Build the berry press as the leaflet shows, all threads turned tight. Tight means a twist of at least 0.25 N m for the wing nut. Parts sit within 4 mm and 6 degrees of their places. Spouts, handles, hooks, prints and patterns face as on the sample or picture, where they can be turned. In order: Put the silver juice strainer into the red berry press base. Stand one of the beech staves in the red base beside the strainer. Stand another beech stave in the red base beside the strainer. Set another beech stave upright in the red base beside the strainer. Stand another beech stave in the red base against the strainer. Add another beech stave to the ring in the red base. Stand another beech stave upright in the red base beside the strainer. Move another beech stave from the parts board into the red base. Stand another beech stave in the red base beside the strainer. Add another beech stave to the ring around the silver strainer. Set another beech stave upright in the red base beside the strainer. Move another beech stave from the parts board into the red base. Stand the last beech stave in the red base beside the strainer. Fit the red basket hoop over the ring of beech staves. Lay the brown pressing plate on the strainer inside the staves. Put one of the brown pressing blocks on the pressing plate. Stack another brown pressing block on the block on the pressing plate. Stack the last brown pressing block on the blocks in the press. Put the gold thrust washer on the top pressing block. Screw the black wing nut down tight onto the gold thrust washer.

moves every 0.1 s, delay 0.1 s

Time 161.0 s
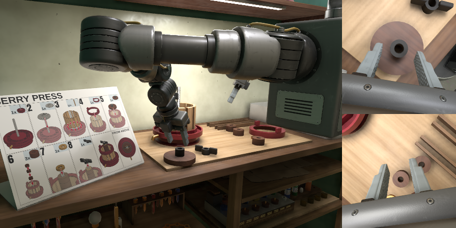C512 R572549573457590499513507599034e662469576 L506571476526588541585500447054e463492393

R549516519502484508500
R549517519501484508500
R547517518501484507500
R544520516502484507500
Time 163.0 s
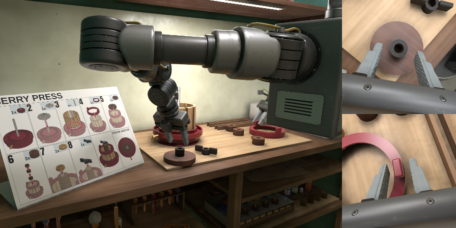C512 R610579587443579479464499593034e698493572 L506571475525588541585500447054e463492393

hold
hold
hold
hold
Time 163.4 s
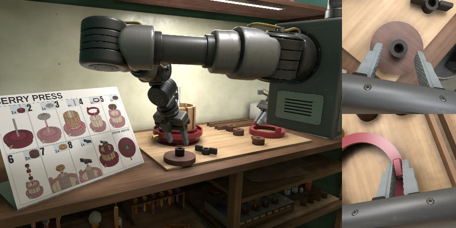C512 R610579587443579478464499593013e698493572 L506571475526588541585500447054e463492393

hold
R500498500
R499491500
R496482499
R488470496499499500500
R478461493499498500500
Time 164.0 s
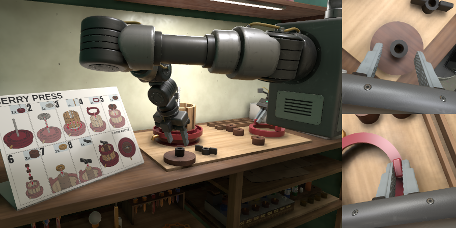C512 R610576587442579479464498593013e698492571 L506571476526588541585500447054e463492393

R468458490499497500500
R462461489499497500500
R459465488499497500500
R458467488499497500500
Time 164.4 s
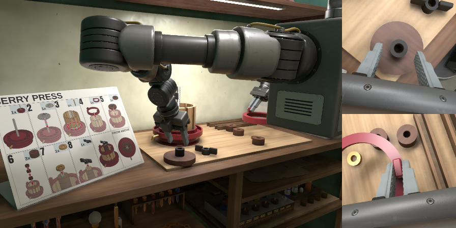C512 R597559584443579477461499592013e692485573 L506571475525588541585500447054e463492393

R457468488499497500500
R456469487499497500500
R456470487499497500500
R456470487499497500500e460480501
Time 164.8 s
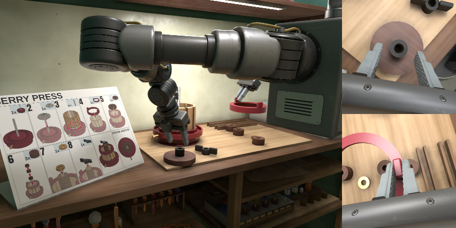C512 R576544578444579474456499590013e673476576 L506571476525588541585500447054e463492394

R456471487499497500500
R456472487499497500500
R455472487499497500500
R455474486500497500500
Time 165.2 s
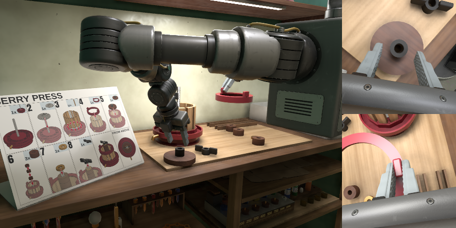C512 R559534573446579471453499588013e659470576 L506571476525588541585500447054e463492394

R454474486500497501500
R454475487
R453476487499497500500
R452478486499497500500
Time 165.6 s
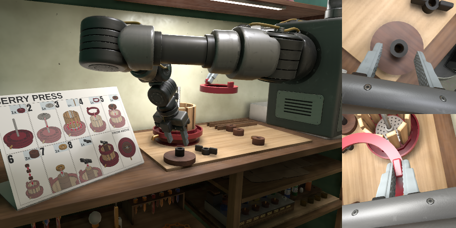C512 R539523567446579469449499586013e640464572 L506571475525588541585500447054e463492394

R452482485500497500500
R451486485500496500500
R450491485499496500500
R450499486499496500500
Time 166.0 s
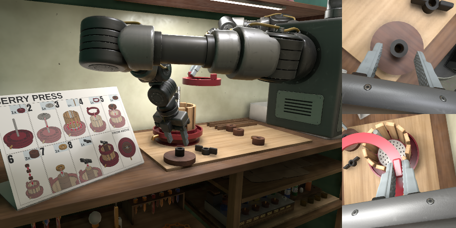C512 R518516560449579466444499583013e617461561 L506571475525588541585500447054e463492394

R453513487500496500500
R459525488500495500500
R471537491500496500500
R483542495500497501500
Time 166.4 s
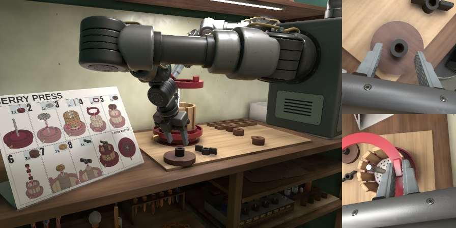C512 R496522553452579462438500578013e589472543 L506571475526588541585500448054e463492394

R494535499499498501500
R500523501499498500500
R502511501
R502503500499500499500
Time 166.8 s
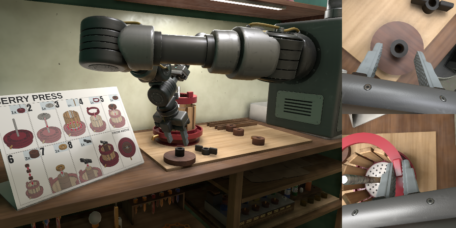C512 R493535553452578461435499576013e586480542 L506571476526588541585500447054e463492394

hold
hold
hold
hold
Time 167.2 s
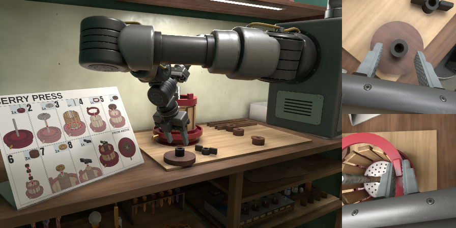C512 R493536553452579461435499576013e586481542 L506571475526588541585500447054e463492393

hold
R502498499499500499500
hold
hold
hold
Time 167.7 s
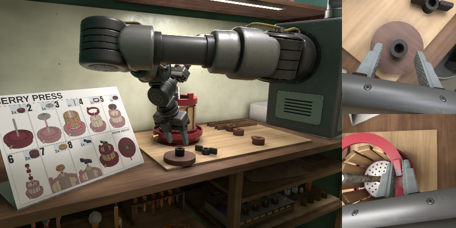C512 R493536553453579460435499576013e586480542 L506571475526588541585500447054e463492393

R503502499498501499500 L502505501
R504506499 L503512503501500501500
R503507500499501499500 L504518504
R502506500 L504520504
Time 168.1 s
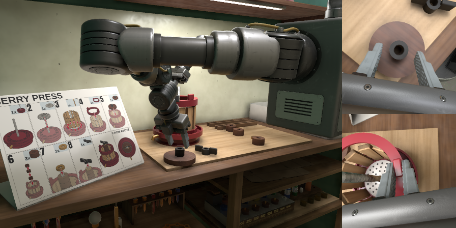C512 R494538553453579460436500577013e587481543 L507574476525588541585501447054e463493395

R501505499 L503515502
R501505499 L502508501500500500460
R501507499 L501503501500500500460
R501509500 L500501500500500500460
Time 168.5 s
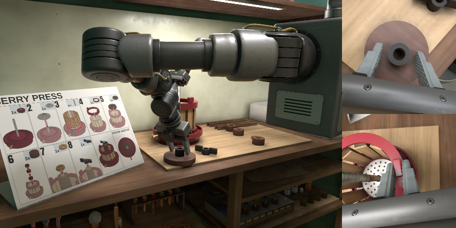C512 R494541553453579461436500577013e587482543 L508580478525588541585501447051e463497398

R501509500 L500500500500500500460
R501506499 L500499499500500500469
R502502499
hold
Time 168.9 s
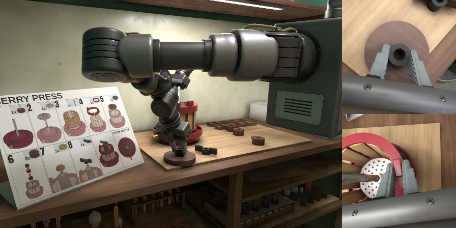C512 R494545553453579461436500577013e587485544 L508580477525588541585501447031e463497398

R501500499
hold
hold
hold
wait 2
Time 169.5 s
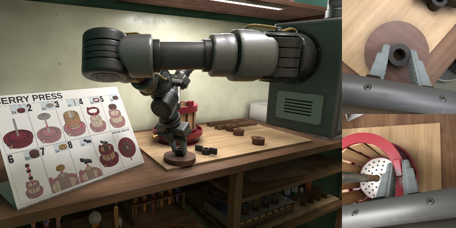C512 R494545553453579461436500577013e587484544 L508580477525588541585501447031e463497398

hold
hold
R501501500500500500510 L501498500
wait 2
L500500500
R500496499 L500495500
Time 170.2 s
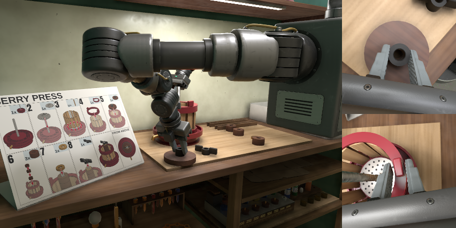C512 R494545553453579461436500577023e587484544 L508579477525588541585501447031e463497398

R500489499 L500487501
R505482503500502500500 L502475505
R513479509500506498500 L504461512e500475509
R523484518501510496500 L505453520e501469516
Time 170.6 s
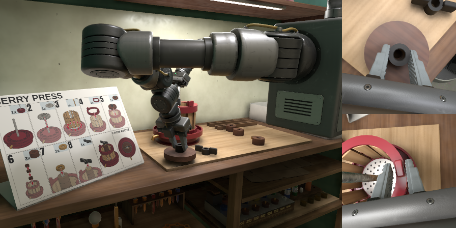C512 R494541553453579461437500578023e588481545 L508574478525588541585500447031e463494398

R531495524501514495500 L507450525e502468521
R535504527501516494540 L507452527e504468523
R536508527501516494540 L507453529e506468525
R536509527501517494540 L507453530e507469524
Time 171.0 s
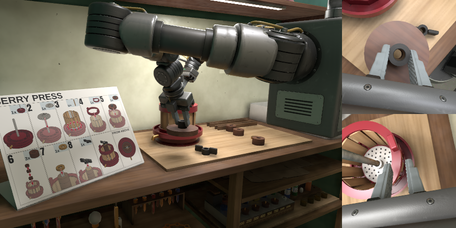C512 R506538562452583472453503588023e601474555 L510554488525588541585500447031e464481406

R535508526501517494540 L507454530e509470524
R536509526501517493534 L507454531e511470524
R536510526501517493500 L507454532501500500500e513471524
R536510526501516493500 L505457532e514473523
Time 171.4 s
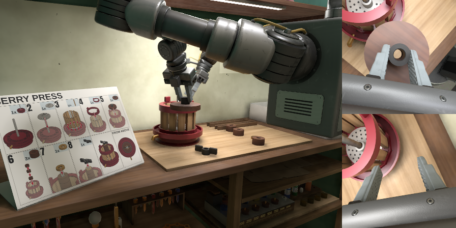C512 R521542574454587485478505597063e614472564 L513534501525588541585500447031e468467417

R536509526501517493500 L503458534
R536509526501517494500 L502468530
R536509526501517494500 L499479523
R536509526501516493500 L498490514
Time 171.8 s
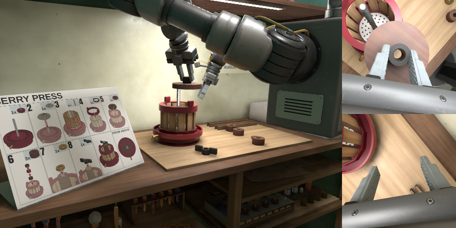C512 R539546587461592499506504600072e626472570 L515516516525588541585500447031e475456430

R537509526501516493500 L498496506
R537509525500516494500 L499499500
R537508525500516494500 L500499499
R531506521500514495500
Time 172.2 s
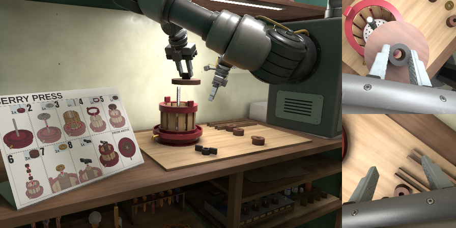C512 R553550597469595507528502596072e632472572 L514515519525587542585501447031e476456431

R522504515500510496500
R512502508500505497500
R504500503500502499500
hold
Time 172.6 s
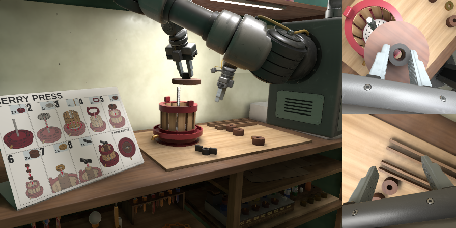C512 R563552604476597511542500591072e635473573 L514514519525587542585501447031e476456431

hold
hold
hold
hold
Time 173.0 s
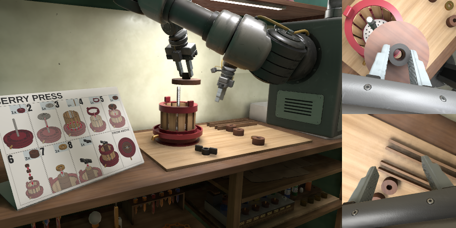C512 R563552604476597511543500590072e635472573 L514514519525587542585501447031e476456431

R499500499 L500500500
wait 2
R500500500
hold
R500500500 L500499500
L497499507
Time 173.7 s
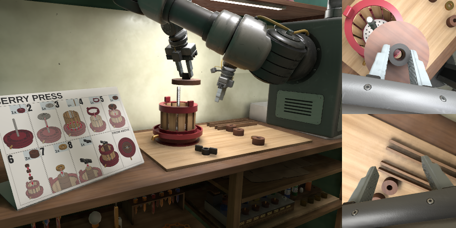C512 R563552604476597511543500590072e635473573 L514515519525587542585501447031e475456431

L494500517
L490501532
L488501543
L488502541
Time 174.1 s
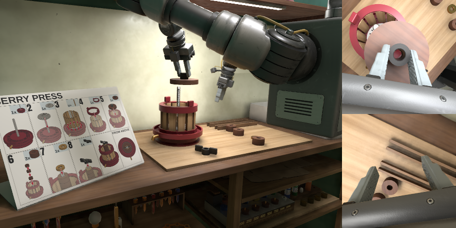C512 R562552604476597511543500590072e635473573 L511515528525587541585500447031e479456441

L491504531
L495508517
L497511505
L499512500
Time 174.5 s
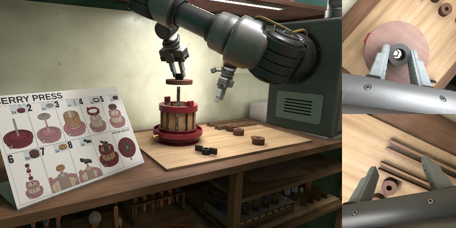C512 R563552604476597511543500590072e635473573 L508517540525588541585500447031e482458448

L500514499
L500523500
L500534500e494517502
L500543500e494521504
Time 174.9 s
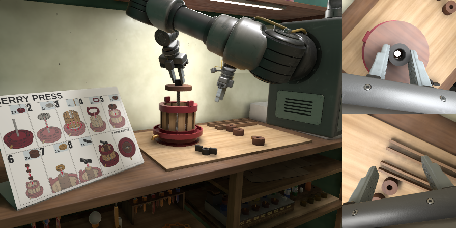C512 R563552604476597511543500590072e635473573 L507525540525587542585501447031e480462449

L500547499
L500548499
L500547499
L501538499
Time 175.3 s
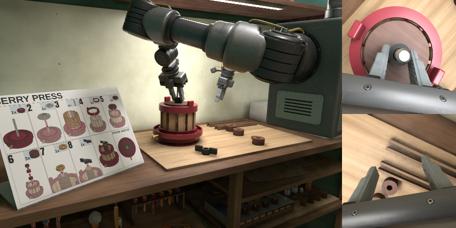C512 R562552604476597511543500590072e635473573 L507545540525587542585501447031e478473450

L500528499
L500517499
L500509499
hold
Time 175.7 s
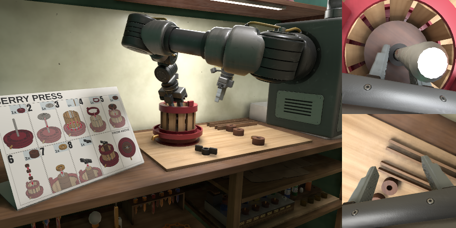C512 R562552604476597511543500590072e635473573 L507559540525587542585501447031e476482452

L500501499
hold
hold
L501502500499500500512
hold
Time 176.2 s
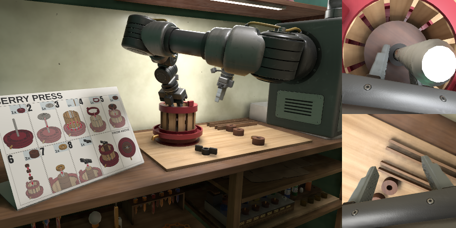C512 R563552604476597511543500590072e635473573 L507559540525587542585501447031e476482452

L500501500500500500500
hold
L499496498
L498489495
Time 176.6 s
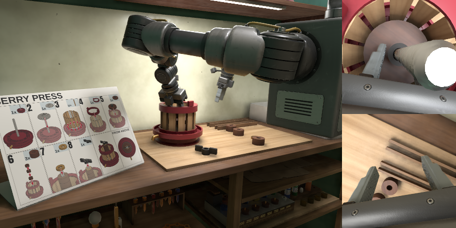C512 R563552604476597511543500590072e635473573 L507559540525587541585501447043e476482452

L494478490
L490467484
L492456487500499500500
L499451496500498500500
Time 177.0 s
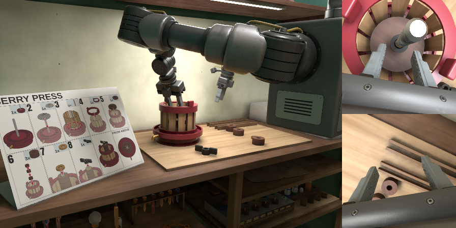C512 R562552604476597511543500590072e635473573 L504548535525587542585501448043e475477447

L509454509500498500529
L520463523500497500500
L529480533500496500500e524484531
L533497537500496500500
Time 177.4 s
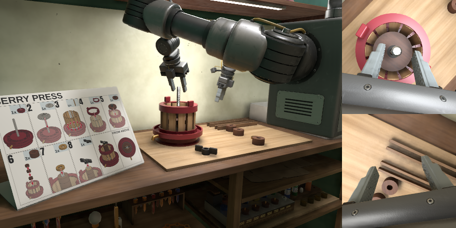C512 R563552604476597511543500590072e635473573 L510530540523587543587501451053e478466448

L534511537500496500500
L536519535500496500500
L537521531501497500500
L540522525501497500500
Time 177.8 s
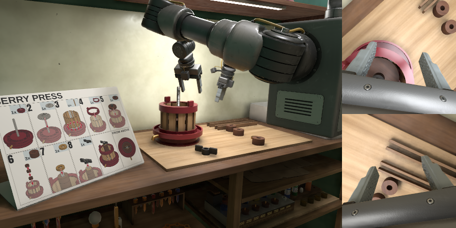C512 R562552604476597511543500590072e635473573 L525536556521587544590501456072e490467465

L543522519501497500500
L545522513501497500500
L547522505500496500500
L547521499500496500500
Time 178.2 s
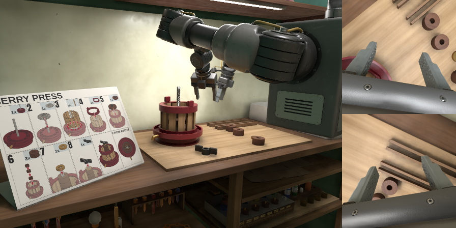C512 R563552604476597511543500590072e635473573 L543545564519587545592501461072e500473477

L547522495501497499500
L547522491501497499500
L546524490500497500500
L544528492500497500500e527514517
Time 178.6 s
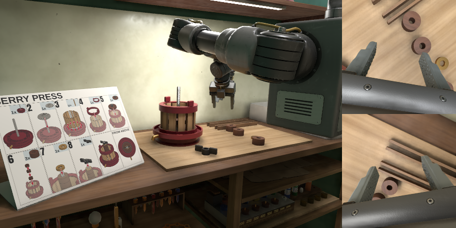C512 R562552604476597511543500590072e635473573 L564555561517587547594500466072e509479485

L539534496500497500500
L532538500500497500500
L521535502500497500500
L510527503
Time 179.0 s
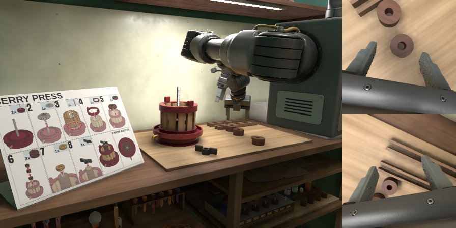C512 R563552604476597511543500590072e635473573 L579570560515587547595500470072e521488492

L503515503501499500500
L501506501
hold
hold
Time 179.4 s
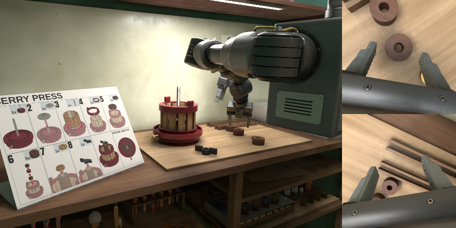C512 R563552604476597511543500590072e635473573 L581575561514587548596501471072e525494494

L500507503
L501514506500500499500
L503520507
L503523507
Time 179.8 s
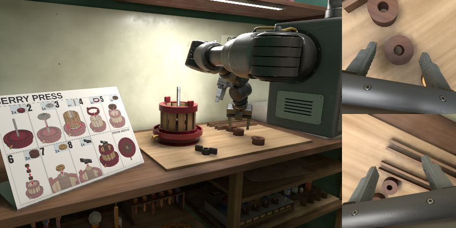C512 R563552604476597511543500590072e635473573 L581579563515586548596500471072e525496494

L502518505
L501509502
L500503500
hold
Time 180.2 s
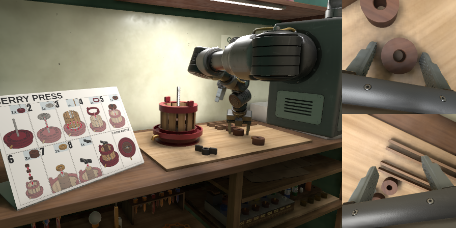C512 R563552604476597511543500590072e635473573 L582586565515586548596500471072e528501495

hold
L500500500500500500460
L500500500500500500460
L500500500500500500460
L500500500500500500460
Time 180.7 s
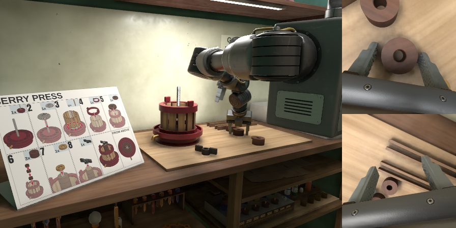C512 R563552604476597511543500590072e635473573 L582586565515586548596500471061e528502495

L500500500500500500460
L500500500500500500490
L498496500500500500490
L496490499500500500490
R501501498501501500500 L489481496
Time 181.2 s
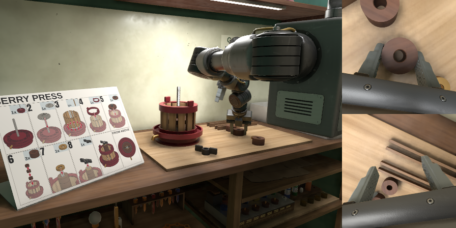C512 R563552604476597511543500590072e635473573 L582585565515586548596500471051e527500494

R503502494502503502500 L479471492
R507508487503507504500 L470464490
R513518478504511506500 L466463489
R517527471505513507500 L465464489
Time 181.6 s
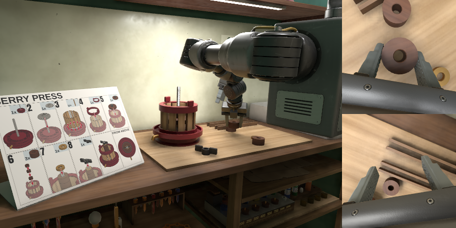C512 R564554602474596515547499588072e639474574 L573574562515586549596500471051e519493491

R519532468505513508500 L464463489
R519534468505513508500e519519506 L463463489e472470478
R519533468505513507500 L463463489
R515527473505511506500 L464464488
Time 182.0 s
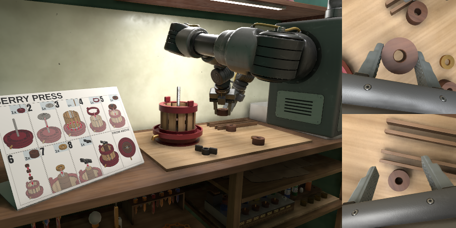C512 R572567589468591528564499577072e651482578 L558558557515586548596500471051e505481482

R511519482503508504500 L464465488
R506511491502504502500 L463465489
R503505497501501501500 L463465489
R501501499 L463466488
